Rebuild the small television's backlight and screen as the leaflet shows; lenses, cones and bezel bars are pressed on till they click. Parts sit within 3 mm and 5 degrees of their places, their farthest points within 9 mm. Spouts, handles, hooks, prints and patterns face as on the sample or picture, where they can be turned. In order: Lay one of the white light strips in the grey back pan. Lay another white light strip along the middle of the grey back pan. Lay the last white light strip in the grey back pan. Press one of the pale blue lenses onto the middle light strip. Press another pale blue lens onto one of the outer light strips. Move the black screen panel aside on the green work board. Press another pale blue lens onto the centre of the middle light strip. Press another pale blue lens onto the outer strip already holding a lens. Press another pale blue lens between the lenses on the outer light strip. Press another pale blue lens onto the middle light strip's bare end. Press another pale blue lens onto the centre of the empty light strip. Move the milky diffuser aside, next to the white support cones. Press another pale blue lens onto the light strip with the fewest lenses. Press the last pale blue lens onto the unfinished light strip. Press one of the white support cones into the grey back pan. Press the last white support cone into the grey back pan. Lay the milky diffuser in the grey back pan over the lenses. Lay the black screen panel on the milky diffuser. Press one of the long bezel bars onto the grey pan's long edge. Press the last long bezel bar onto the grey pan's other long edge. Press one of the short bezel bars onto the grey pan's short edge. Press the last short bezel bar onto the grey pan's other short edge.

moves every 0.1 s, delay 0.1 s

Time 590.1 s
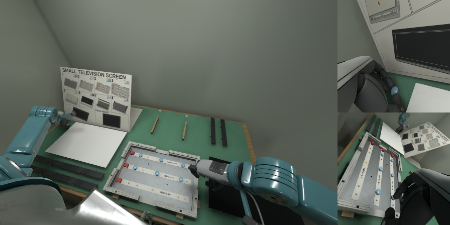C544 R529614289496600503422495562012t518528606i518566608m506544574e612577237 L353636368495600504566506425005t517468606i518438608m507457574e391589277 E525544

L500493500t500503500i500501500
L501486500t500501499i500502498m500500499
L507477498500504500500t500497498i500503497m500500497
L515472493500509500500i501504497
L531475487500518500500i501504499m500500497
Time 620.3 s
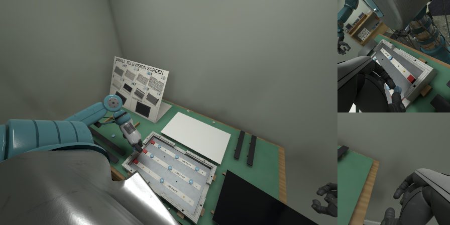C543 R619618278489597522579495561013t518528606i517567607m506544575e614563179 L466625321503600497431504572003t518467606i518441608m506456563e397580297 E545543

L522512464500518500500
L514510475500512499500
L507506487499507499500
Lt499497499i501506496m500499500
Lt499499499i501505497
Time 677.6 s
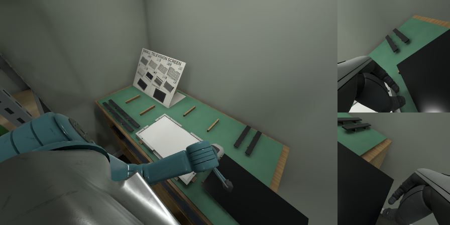C543 R605631248486597518576499566004t515533624i516560625m507544574e608558156 L544623309505600499435502424004t516467624i516439625m506456575e463614289 E545543

hold
R502504500t500502500 L503505501i500501500
R503508500t501507498i501494498m500500499 L505510502t500495499i501505499m500500498e497500504
R503511501t500502500i500499500m500500501 L504512502t499499500i500501500m500500499e495499508
R501511501t501507498i501494498m500500499 L502512501t500497499i500503499e493499509
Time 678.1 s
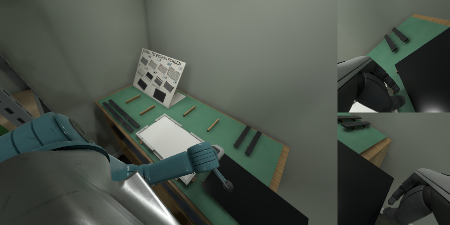C543 R606634248486597518576499566000t516537623i516557624m507544573e608560157 L545626309505600499435502424000t516465624i516442625m506456574e462614290 E545543

R500510500t501511496i502490496m500500497 L501510500t501492497i501509497m500500498e493499508
R500508500t499497501i499502501m500500501 L500508500t500500501i500501500m500500501e494499508
Rt499499500i499502501m500500501 L500504500t500495499i501504499m500500499e496498509
R499501501t500497501i499503501m500500499 L501501499t501490497i502509497m500500497e499498508
R496500503t500496501i500503501m500500501 L503500497t499503501i499495501m500500501e502499504
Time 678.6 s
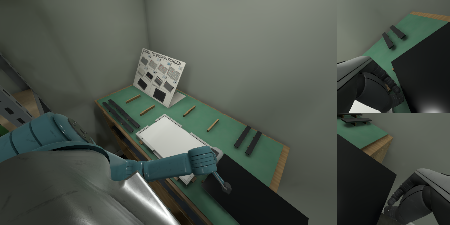C543 R606638249486597518576499565000t515539623i516556624m507544573e608561158 L546630309505600499435502424000t516459622i517448623m506456571e461613294 E545543

R495500505 L505501495
R494499506 L506501494
R494498507 L506501494t501504501i499497501e504499503
R494499506t502497501 L505500494499501499500t502504501i499497501e503499505
Lt504505501
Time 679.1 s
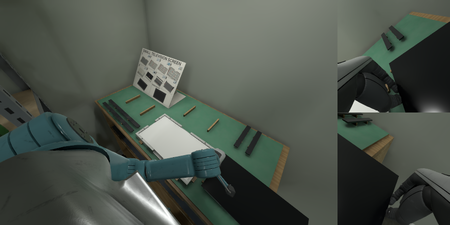C543 R605638250487598517576499565000t512537624i516559625m507544574e608562160 L547630308504600499435502424000t512462623i516441625m506456574e462612296 E545543

Rt504496501 Lt504506502
Rt505496501 Lt505506502
Rt506496502 Lt506506502
R494494505i500499500 L503496495t506506502i500499501
R493486505t507496502 L503488495t507506502
R494478505 L504479495
R494472505t508496501 L504473494t508504501
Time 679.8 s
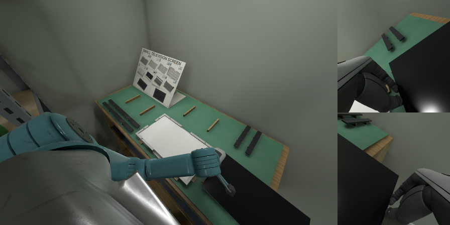C543 R605634250487598517576499565001t512535625i516559625m507544575e608560158 L547627308504600499435502424002t512466625i516441626m506456574e464612296 E545543

R494471505500499500500 L503477495498501498500
R493474505499499498500t509497501 L503486496497501496500t509504501e503497506
R493480506498499497500 L502498496495501495500e494498506
R493487506497499497500 L502506496495501495500t510504501i500499500
R493493506498498498500t510497500 L503507495496501496500
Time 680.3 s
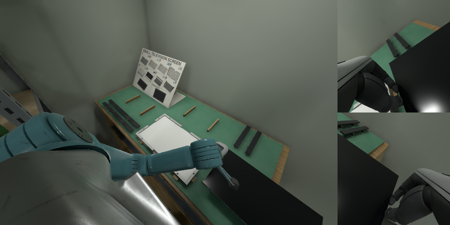C543 R605623250491599513577498564001t513535625i516559625m507544575e609557159 L547620308509599495435502424002t513466625i516441626m506456574e464611299 E545543

R494497505499498499500 L503504494t511503501
R494498505 L504500494498501498500i500498500
R494498505501499501500t511497501 Lt511503500
Lt512503500
Li500498500
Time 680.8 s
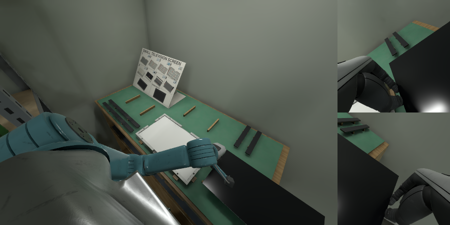C543 R605622250493599511576498565002t513534624i516558625m507544575e610558160 L547622308511599493435502424001t513465624i516441625m506456574e462611298 E545543

Rt512497501i500501501 B500497500
Lt513503501 B500487500
Lt506498500i501503499 B499476501
Rt513498501i500501500 Lt504491498i502510497m500500497 B499473501
Rt513498500 Lt504485495i503516494 B499482501
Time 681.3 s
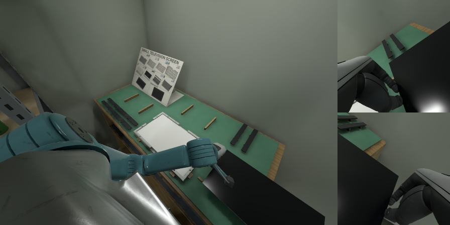C543 R605622250493599511576498565002t514534625i516558626m507544575e609558160 L547622308511599493435502424000t513463623i516442625m506456574e462611299 E545543

Lt504485495i503516494m500500497
Ri500501500 Lt503490496i502513495m500500497
Rt514499500 Lt503496499i502509497m500500497
Ri500502500 Lt503499500i501506498m500500497
Lt503501501i501504499m500500497
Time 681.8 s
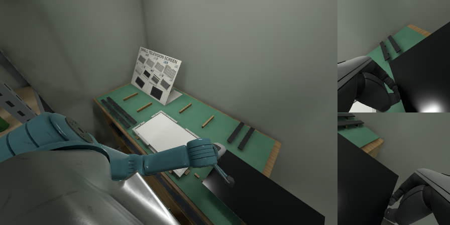C543 R605622250493599511576498565002t514534624i516558625m507544575e609558160 L547622308511599493436502424000t513457622i516445624m506456569e462611298 E545543

Lt502502501i500502499m500500497
Rt515499500 Lt502503501i500501500m500500497
Ri500502500 Lt502504501i500501500m500500499
Li500501500m500500501
Ri500503501 Lt503505502i500501500m500500503
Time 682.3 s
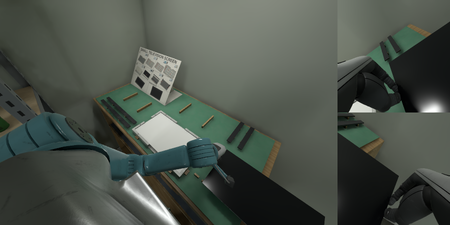C543 R605622250493599511576498565002t514534624i516558625m507544575e610558159 L547622308511599493436502423000t513459622i516443625m506456567e462611298 E545543

R492498507t505504499i500497499m500500499 L502499496m500500503
R488499513t503511497i502490497m500500497 L497499502i500500499m500500503
R482499522t503516495i503484494 L490499511i500501499m500500503
R474499533m500500497 L483499523t503504501
R468499541t503509497i502489496m500500497 L478500531
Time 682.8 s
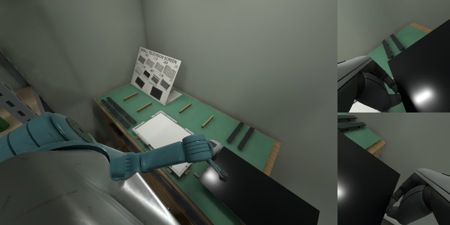C543 R600622256493599511576498565000t514543622i517554624m507544572e611562167 L542622315511599493435502424000t512461623i516442625m507456571e456610301 E545543

R465499546t502504499i501494498m500500497 L475499536m500500501
R463498548t502501500i500497499m500500497e499523561 L473499538
R462498549t502499501i500498500m500500497e495519562 L472499539
R462498549t502497501i500499500m500500497e490518561 L472499539t503501501
R462498548t502496501i500499500e485516560 L471499539i500502500m500500499
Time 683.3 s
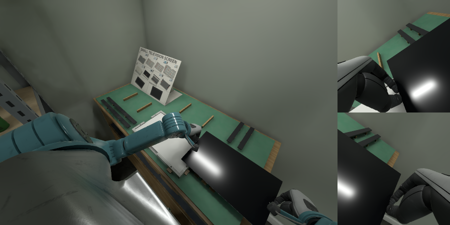C543 R584623279493599511576498564000t513542622i516556625m507544567e610574196 L526622337511599493435502424000t512461623i516442625m507456572e438604310 E545543

R461498547i500500499m499500500e481513558 L470499538
R456497543t502496501i500501500m500500502e477511555 L467499534t503502501i500502500
R452497538m500499503e473510551 L462499529t503503501i500501500
R449498534m500499503e469510548 L459500525
R448498532t503496502m500500503e466508545 L457499523m500500501
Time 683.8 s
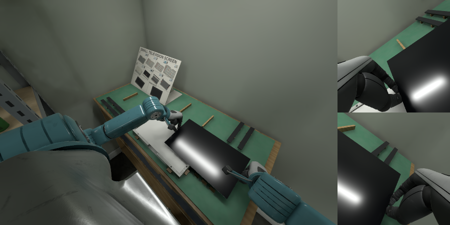C543 R564623298493599511576498564000t513540623i516558625m507543569e598580222 L506622356511599493435502424000t512461623i516442626m507456571e420593313 E545543

R447498531e463506543 L457499522
R446497530m500500502e460504540 L456499522
R447498530e458502537 L456500522i500501500
R449498529i500499500e458500534 L457500522
R453499526e460498529 L461501521t503503501m500500501
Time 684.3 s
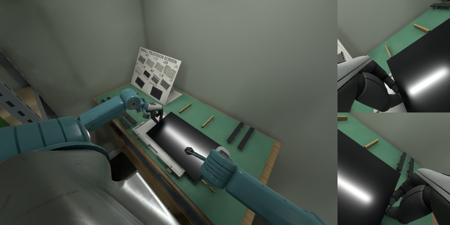C543 R540623312493599511576498564000t512539623i516558625m507543572e578581242 L481622370512599492435502424000t512461624i516442626m507456572e405583308 E545543

R459500522m500500501 L467503518i500501499
R473505516i500500499 L479507512
R485509510 L491510506
R493506506 L499507501
L501503499
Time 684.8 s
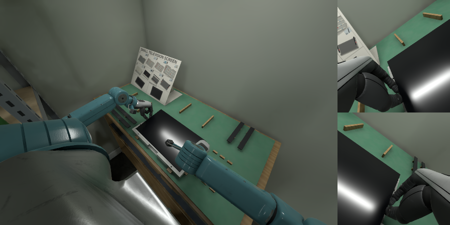C543 R529626318493599511576498565000t513539624i516558625m507543573e567582247 L470626377512599492435502424000t513462624i516442625m507456573e403581307 E545543

R496499502
L502500498
hold
R496499501500499501500 L502500498499500500500
R496500501499499502500 L502501497498500501500
R496502502 L502503497
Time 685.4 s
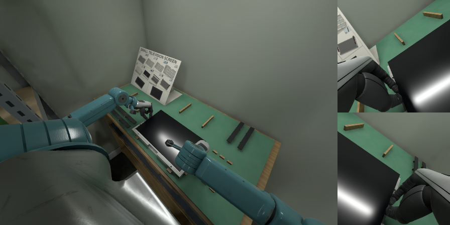C543 R529626318492599511576499565000t513539624i516559625m507543573e568582247 L470626377511599491435501424000t513462624i516442625m507456573e403581308 E545543

R497504502 L502505498500501500500
R495505501501499500500 L502505497
R494506499 L501503496
R493507499499499502500t502499500i500498500m500500499 L500503495499500500500
R494508499497499503500t503500500i501496500m500500498 L501503496498500501500
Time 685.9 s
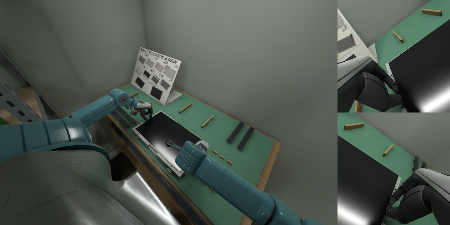C543 R529627318492599511576498565000t513539624i516559625m507543573e567582247 L470628376510599491435500424000t513462624i516442625m507456573e403581307 E545543

R495508500497499503500t503502499i501494499m500500497 L502503497497501501500
R495509500497499503500t503499500i501496499m500500497 L503503498497501501500
Rm500500497
Rt502497501i500498500m500500499
Rt503499500i501496499
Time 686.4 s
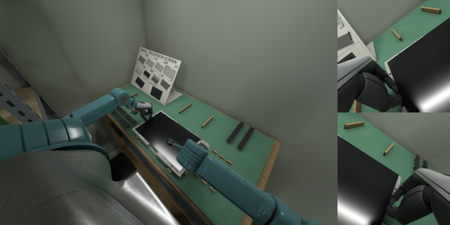C543 R529627319490599510576501565000t513541622i516558625m507544569e568582247 L470628376508599489435497424000t513462624i516442625m507456573e403581309 E545543

Rt503503499i501493498m500500499
Rt503502500i501493498m500500497
Rt503503500i501492498 Le502505498
Rt503505499i502490497m500500497 Le512520492
Rt503504499i501492498m500500497 Le523535486
Rt503501500i501495499m500501498 Le531540485
R494509499t502498500i500497499 Le536538487
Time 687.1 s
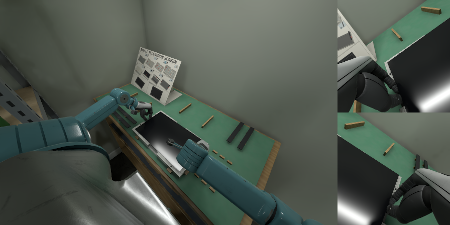C543 R529627319490599510576502565000t513542622i516556624m507544564e568583247 L470628376508599489435497424000t513462624i516442625m507456573e411592305 E545543

Rt502497501i500498500m500500501 Le540535488
Rt502497501i500499500m500500503 L502502498e544531490
Rt502497501m500499504 Le547527493
Ri500500501m499499504 Le548522495
Rt503497501m499500503 Le549518497
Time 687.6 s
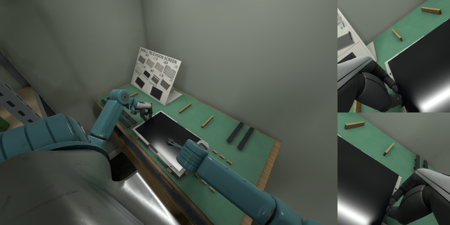C543 R529627319490599510576502565000t513540623i516557625m507544567e567583247 L469628376509599489435497424000t513462624i516442625m507456573e434607301 E545543

Ri500501500m500500503 Le546512498
Rt503497501 L503503498
Rm500500502 Le512503499
hold
Rt502499501i500499500
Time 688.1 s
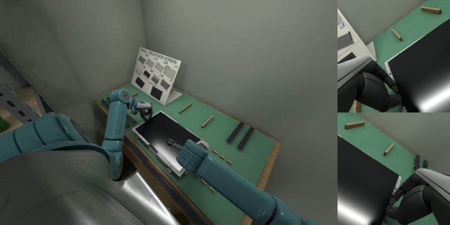C543 R529627319490599510576502565000t513539623i516557625m506544571e568583247 L470628376509599489435497424000t513462624i516442625m507456573e446610301 E545543

Rt503502500i501496499m500500499
R496509499t503503499i501495499m500500498 L502502498
R502505497499500500500t503500500i501497500 L498501502500500500500i500499500
R508500494500500499500t502495501i500501500m500500502 L494500507t503504500i500498500m500500501
R508497494t501493502i499505501m500500502 L494497508501500500500t502504500i500497500
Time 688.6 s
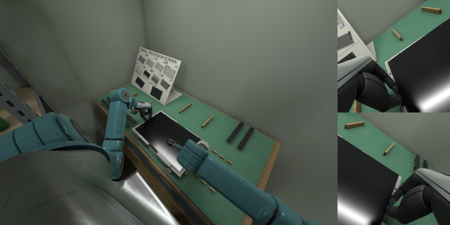C543 R529627317490599509576502565000t515541623i517555624m506544570e569583246 L469628377508599488435497424000t514463624i516442625m507456573e445609302 E545543

R505492498t500493501m500500502 L497494504m500500501
R501488500m500500502 L499489500
R500482500e503490505 L499482500
R500479500m500500502e505484508 L499479500
R500481500e507482509 L500481500
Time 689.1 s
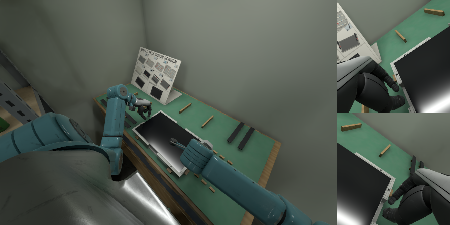C543 R531620316491599510576501565004t515533624i516560625m506544573e572579247 L468622378509599490435498424003t515466624i516440625m507456574e444608305 E545543

R500489500e504488506 L500489500
R500496500e501495502 L500496500
Re500499500
hold
hold
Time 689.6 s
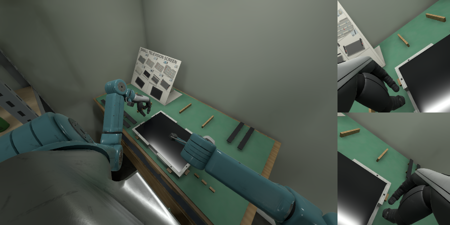C543 R531616317491599510576501565004t515533624i516560625m506544574e573576249 L468618378508599489435497424003t515466624i516440625m507456574e444607307 E545543

Lt500502501i499498501m500500501
Lt499510502i500488503m499499508
Lt499525503i502474503m498491531
Lt500537500i505465500m497461547
Lt501536497i505467496m500440540
Li506479496m502454520
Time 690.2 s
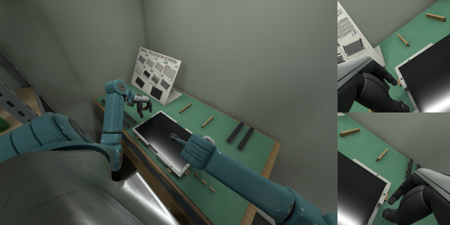C543 R531616317491599510576501565004t515533624i516560625m506544574e573576249 L468618378508599489435497424057t515495627i518409628m504436615e444607307 E545543

Lm503474502
Li503497499m501489500
hold
L496500502t500496501i501504501m500508500
L488500506501501501500t500490501i500510501m500512500
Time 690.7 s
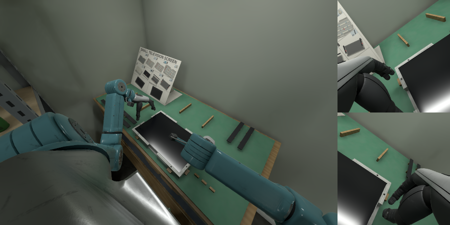C543 R531616317491599510576501565004t515533624i516560625m506544574e573576249 L468618378508599489435497424096t515512623i524395624m506395625e444607307 E545543

L476501512502502501500t500487501i500515501m500511500
L465501518503502501500t500487500i500513500m500510500
L457501522504502501500t499489500i500511500m500512500
L453501524504502502500t499488500i500512500m500512500
L452502524504502502500t500487500i500512500m500512500e481484515
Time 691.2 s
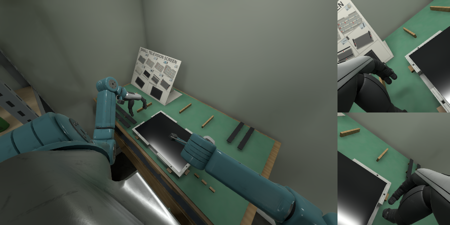C543 R531616317491599510576501565004t515533624i516560625m506544574e573576249 L451619387507600494433500426065t515494624i524414625m506415625e434601312 E545543

L452502524504502502500t500489500i500512500m500512500
L454504524504502502500t500490500i500512500m500512500
L456506523504502502500t500491500i500505500m500505500
L462508519504501502500t500492500i500505500m500505500
L473509514503501502500t500498499m500503499
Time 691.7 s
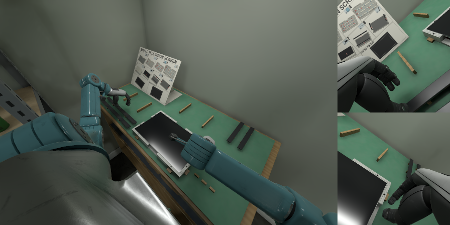C543 R531616317491599510576501565004t515533624i516560625m506544574e573576249 L427621399504600500430503429033t515478625i524429626m506430625e425591320 E545543

L484507508t501500500m500502500
L493503503t500499500m500501500
Lt501493499i500503499m500503499
L500500500t500499500i500501500m501500500
Lt500499500m500499500
